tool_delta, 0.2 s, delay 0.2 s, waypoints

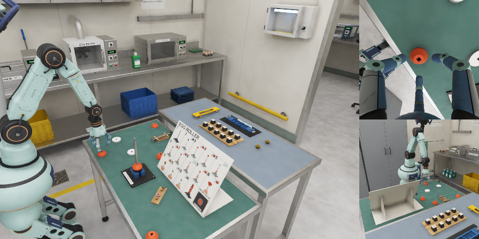R -468 840 1183, 1 100 1, 93 -1 -36, 62, tips 0 -38 146, 34 19 146, -34 20 146. Base. Camera 902, 1 48 88, 100 -1 0

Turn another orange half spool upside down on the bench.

R500500522500500500499t500500500i500500500m500500500 B500500500
